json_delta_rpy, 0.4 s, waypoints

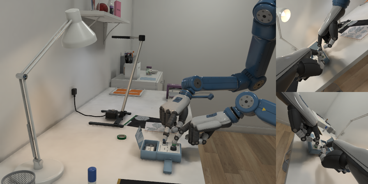R 400 -457 41, 17 3 -99, 97 18 17, 0, tips 46 111 134, 40 155 172, 8 57 91, -14 53 83, -31 54 77. L 424 -300 37, 12 -15 -98, -63 75 -19, 0, tips 46 -111 134, 41 -157 172, 8 -57 91, -14 -54 84, -31 -53 78. Camera 1182 308 471, -58 -78 -21, -81 59 4

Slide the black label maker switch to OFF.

{"right": {"position": {"x": 8.8, "y": 8.5, "z": 0.0}, "rotation": {"roll": -0.2, "pitch": 0.2, "yaw": -0.2}, "thumb": {"thumb_x": -0.1, "thumb_y": -0.1, "thumb_z": 0.2}, "index": {"index_x": 0.6, "index_y": 1.2, "index_z": -0.4}, "middle": {"middle_x": 0.0, "middle_y": 0.0, "middle_z": 0.6}, "ring": {"ring_x": -0.2, "ring_y": -0.5, "ring_z": 1.1}, "little": {"little_x": 0.6, "little_y": -0.7, "little_z": 0.8}}, "left": {"position": {"x": -0.5, "y": -0.1, "z": -3.9}, "rotation": {"roll": 0.9, "pitch": 0.5, "yaw": 0.1}, "thumb": {"thumb_x": 0.3, "thumb_y": 0.4, "thumb_z": 0.9}, "index": {"index_x": -0.1, "index_y": 3.2, "index_z": 1.9}, "middle": {"middle_x": -0.1, "middle_y": -0.1, "middle_z": 0.5}, "ring": {"ring_x": -0.1, "ring_y": -0.1, "ring_z": -0.1}, "little": {"little_x": 0.8, "little_y": 0.3, "little_z": 0.8}}}
